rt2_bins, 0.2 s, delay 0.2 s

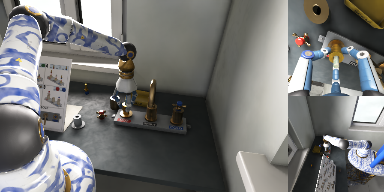R 559 36 67, 0 -1 -100, 18 -98 1, 29, tips 0 -22 146, 20 12 146, -20 11 146. Base. Camera -78 -299 564, 79 32 -52, 40 -91 6

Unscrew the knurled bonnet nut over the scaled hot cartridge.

0 128 128 128 128 127 212 229 128 128 128 128 128 128 128 128 128 128 128 128
